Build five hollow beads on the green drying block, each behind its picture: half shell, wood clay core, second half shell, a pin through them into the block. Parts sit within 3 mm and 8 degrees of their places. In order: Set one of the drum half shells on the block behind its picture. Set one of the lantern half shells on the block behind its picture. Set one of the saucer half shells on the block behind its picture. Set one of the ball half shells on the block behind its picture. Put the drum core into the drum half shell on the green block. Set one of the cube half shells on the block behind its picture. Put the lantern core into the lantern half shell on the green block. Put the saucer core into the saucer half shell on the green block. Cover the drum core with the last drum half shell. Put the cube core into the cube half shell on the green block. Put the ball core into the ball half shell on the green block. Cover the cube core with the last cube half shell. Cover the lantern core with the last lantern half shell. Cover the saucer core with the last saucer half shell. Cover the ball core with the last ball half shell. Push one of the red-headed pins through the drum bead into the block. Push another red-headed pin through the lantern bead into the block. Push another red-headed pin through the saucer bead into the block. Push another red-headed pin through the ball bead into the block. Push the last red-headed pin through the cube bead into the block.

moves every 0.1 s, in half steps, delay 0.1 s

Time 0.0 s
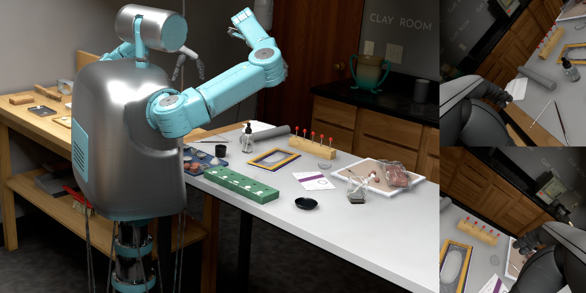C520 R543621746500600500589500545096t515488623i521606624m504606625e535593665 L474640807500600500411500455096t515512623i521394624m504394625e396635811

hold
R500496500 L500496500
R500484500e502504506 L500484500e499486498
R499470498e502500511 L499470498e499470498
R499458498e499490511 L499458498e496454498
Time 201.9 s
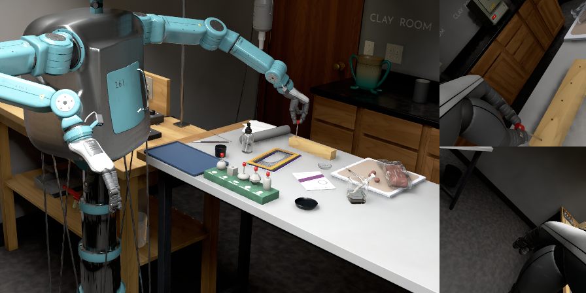C520 R437650563500600501570500429096t515488623i521606624m504606625e348584588 L582676810500600500408500461001t515465625i516441626m506457572e494595806

L490460485
L476448466
L459448443501500502500
L445460424e476468531
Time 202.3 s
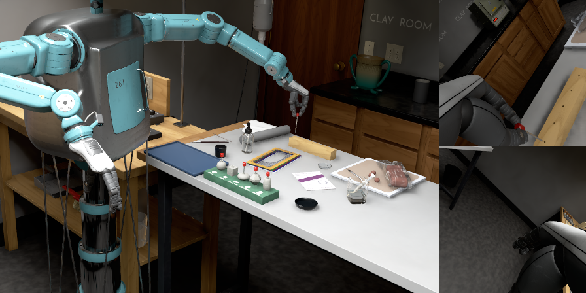C520 R437650563500600501570500429096t515488623i521606624m504606625e348584588 L579667805500600500408500461001t515465625i516441626m506457572e490589812

L440478412e483478520
L436492407e491488511
L435498409e498496504
L433500407e503498497
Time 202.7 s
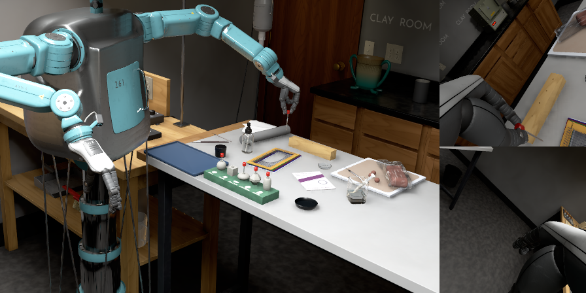C520 R437650563500600501570500429096t515488623i521606624m504606625e348584588 L566663787500600501408500461001t515465625i516441626m506457572e487586815

L433500407498498501500e511498485
L435500406e519494479
L436500407e523494472
L436502407e528496465
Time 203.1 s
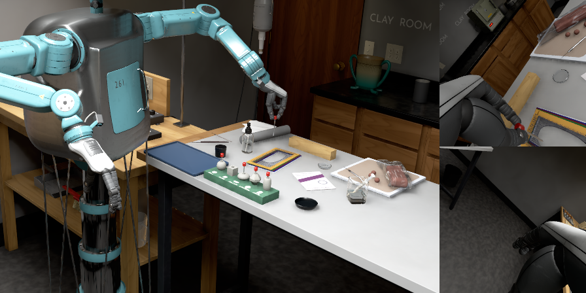C520 R436650563500600501570500429096t515488623i521606624m504606625e348584588 L552662767500600500408500460001t515465625i516441626m506457572e490585811

L435502409e533498456
L435502409e535496449
L435500409
L435500406
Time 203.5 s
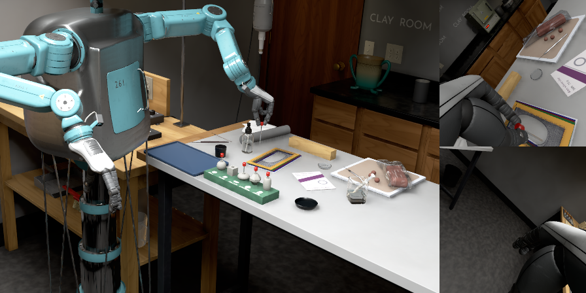C520 R437650563500600501570500429096t515488623i521606624m504606625e348584588 L538663748500600500408500460001t515465625i516441626m506457572e498585801

L435502406
L435504409e535506412
L440508415e529508411
L445512424e522514415
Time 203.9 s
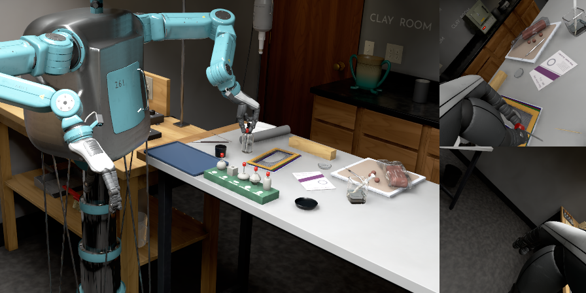C520 R437650563500600500570500429096t515488623i521606624m504606625e348584588 L525663729500600500408500460001t515465625i516441626m506457572e505586783

L458516442
L474520464
L488516484
hold
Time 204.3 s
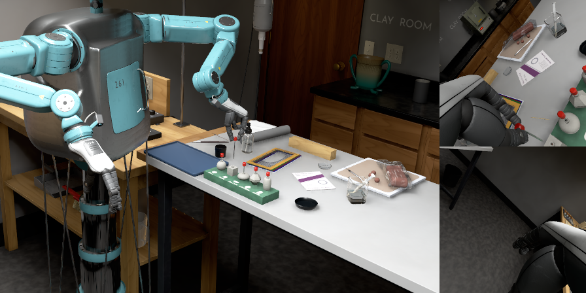C520 R437650563500600501570500429096t515488623i521606624m504606625e348584588 L517667718500600500408500460001t515465625i516441626m506457572e507590773

L500502500
hold
hold
L501510502496500498500
L501520504495500497500
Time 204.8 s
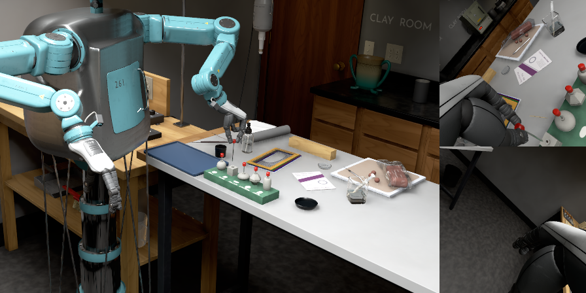C520 R437650563500600501570500429096t515488623i521606624m504606625e348584588 L517667718500600500408500460001t515465625i516441626m506457572e507591774

L500520503495500497500
L498512501
L500508500
L500508500
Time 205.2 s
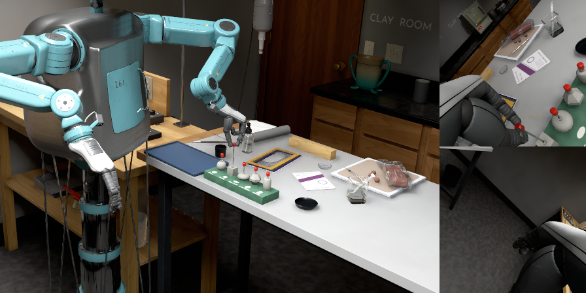C520 R437650563500600501570500429096t515488623i521606624m504606625e348584588 L517671718502600497408500460001t515465625i516441626m506457572e507593774

L500508500
L500506500
L500504500
hold
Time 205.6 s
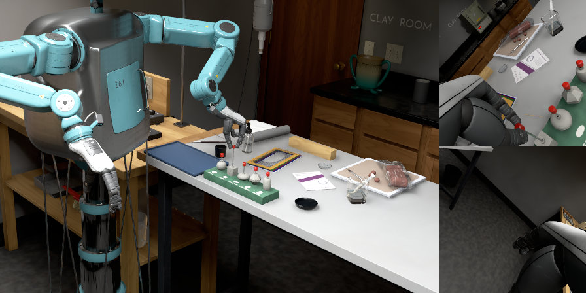C520 R437650563500600501570500429096t515488623i521606624m504606625e348584588 L517672718502600497408500460001t515465625i516441626m506457572e507594774

hold
hold
L500508500
L500518500
L500524500
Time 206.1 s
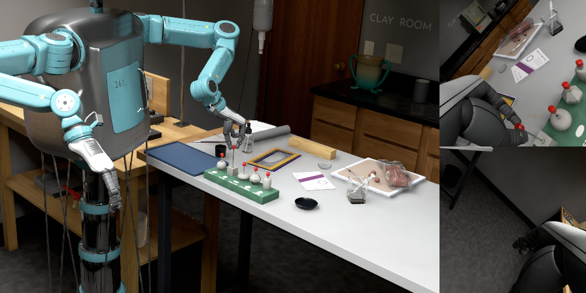C520 R437650563500600501570500429096t515488623i521606624m504606625e348584588 L517673718502600497408500460001t515465625i516441626m506457572e506595774

L500524500
L500522497e501506489
L500522497
L500518500
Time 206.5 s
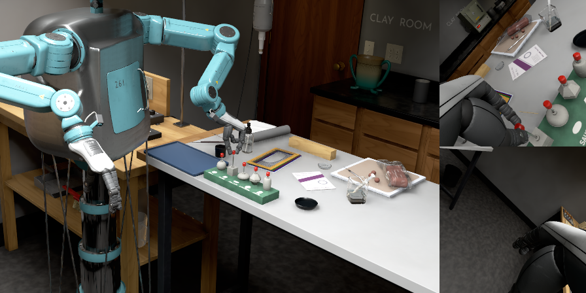C520 R437650563500600501570500429096t515488623i521606624m504606625e348584588 L517678718502600497408500460001t515465625i516441626m506457572e506597772

L500512500
L500506500
hold
hold
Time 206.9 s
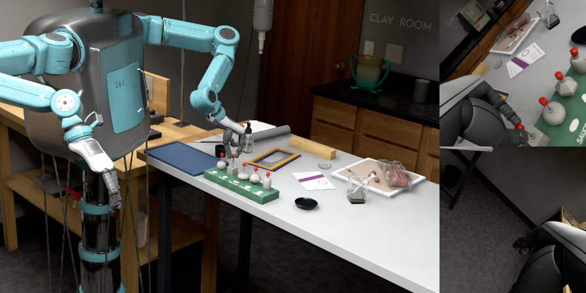C520 R437650563500600501570500429096t515488623i521606624m504606625e348584588 L517681718502600497408500460001t515465625i516441626m506457572e506598772

hold
L499506498503500500500
L499510498
L499512498503500500500
L499510498502500499500t501498499i500502499m500500499
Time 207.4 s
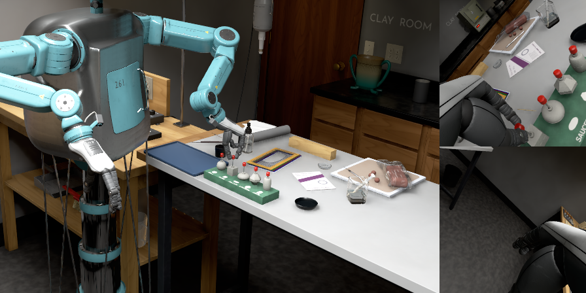C520 R437650563500600501570500429096t515488623i521606624m504606625e348584588 L517682718501600498408501460001t515465625i516441626m506457572e506599770

L499508498t500499500i500501500
Lt500501500i500499500m500500501
Lt500501500i500498500m500500501
Lt500502500i500498500
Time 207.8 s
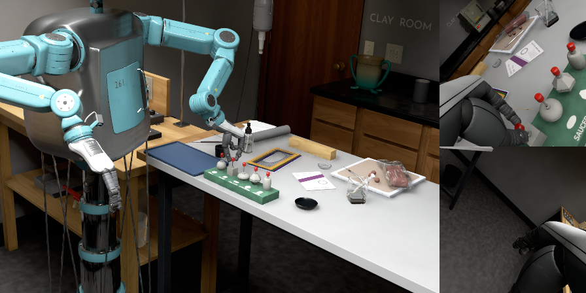C520 R437650563500600501570500429096t515488623i521606624m504606625e348584588 L517683718502600499408501460003t515466625i516441626m506456572e506600770

Lt500503500i500497500
Lt500506500i499495500
Li499495500m500500501
hold
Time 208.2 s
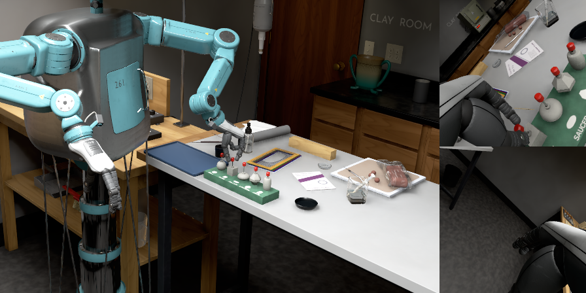C520 R437650563500600501570500429096t515488623i521606624m504606625e348584588 L517683718502600499408501460009t515470625i515437626m506456573e506600770

hold
hold
Lt500500499
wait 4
L500484500t500505500i500495499
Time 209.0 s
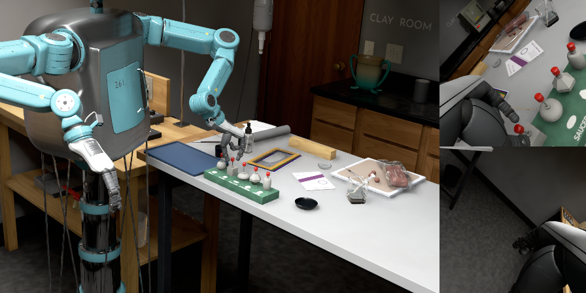C520 R437650563500600501570500429096t515488623i521606624m504606625e348584588 L517683718502600499408501460012t515472624i515435626m506456574e506600770

L500464500t500510500i500489499
L500434500t500513501i500487500
L499410498e503446513
L492396491t501505500i500495500e504434507
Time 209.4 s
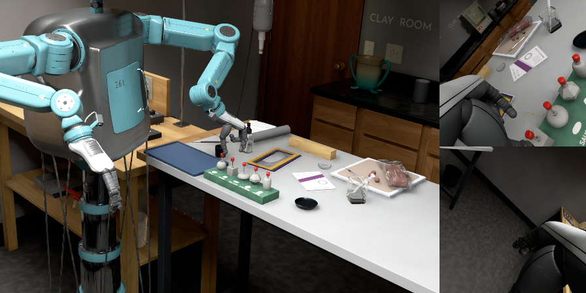C520 R437650563500600501570500429096t515488623i521606624m504606625e348584588 L517671718502600498408501460030t514484625i515423625m506456574e507593772

L480396480
L463416463
L452444454
L459472459
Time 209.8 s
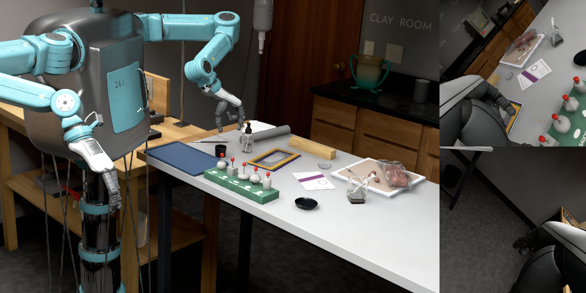C520 R436650563500600501570500429096t515488623i521606624m504606625e348584588 L510653711502600498408501460032t515485624i515421625m506456574e507584767

L471490469
L485498486
hold
L500502500
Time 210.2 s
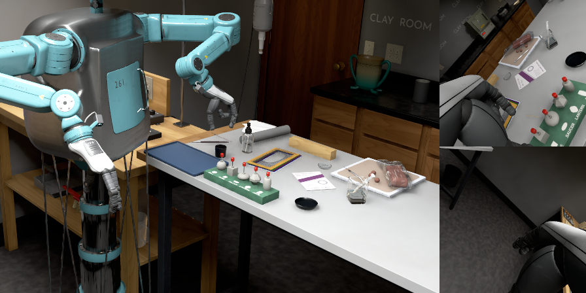C520 R437650563500600501570500429096t515488623i521606624m504606625e348584588 L506652707502600499408501460032t515485624i515421625m506456574e507584762

hold
hold
L500500500
hold
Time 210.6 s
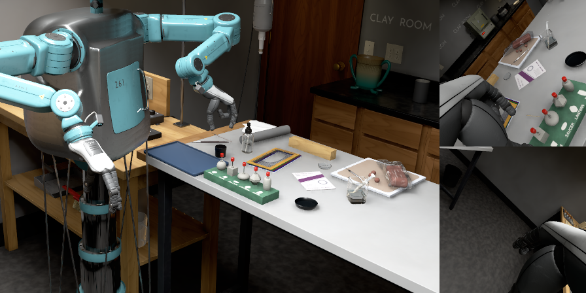C520 R437650563500600501570500429096t515488623i521606624m504606625e348584588 L506652707502600499408501460032t515485624i515421625m506456574e507585762

hold
hold
hold
hold
